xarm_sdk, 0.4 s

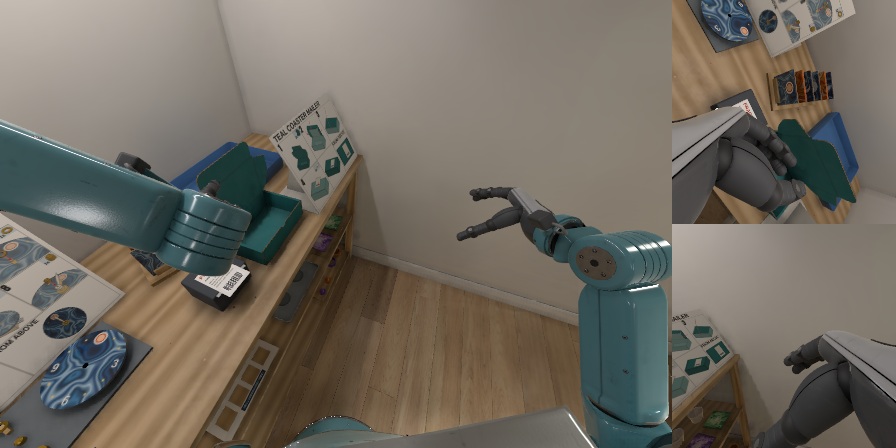R 441 -335 270, 54 50 -68, 77 -61 17, 96, tips 15 -12 123, 21 106 124, 4 106 125. L 490 158 343, 99 -3 -11, 7 -59 81, 17, tips 15 -31 125, 21 -63 125, 4 -62 125. Base. Camera 129 -12 619, 68 -10 -73, -14 -99 0
right.set_servo_cartesian([441.0, -334.6, 269.9, 165.6, -45.8, 62.2])
right.set_gripper_position(850)
right.move_thumb(15.0, -12.0, 123.1)
right.move_index(21.2, 105.6, 124.3)
right.move_middle(4.0, 106.3, 125.3)
left.set_servo_cartesian([489.6, 157.9, 342.6, 97.8, -35.6, 83.6])
left.set_gripper_position(149)
left.move_thumb(15.3, -30.7, 124.5)
left.move_index(21.0, -62.7, 125.2)
left.move_middle(4.2, -62.4, 124.9)
base.move(0.0, 0.0, 0.0)

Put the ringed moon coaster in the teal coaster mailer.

right.set_servo_cartesian([440.8, -334.6, 269.6, 165.6, -45.7, 62.2])
left.set_servo_cartesian([511.0, 211.5, 342.0, 91.6, 0.9, 113.2])
left.set_gripper_position(154)
left.move_thumb(14.8, -30.1, 124.1)
left.move_index(21.0, -63.1, 125.5)
left.move_middle(4.2, -62.2, 124.9)
base.move(0.0, -0.1, 0.0)
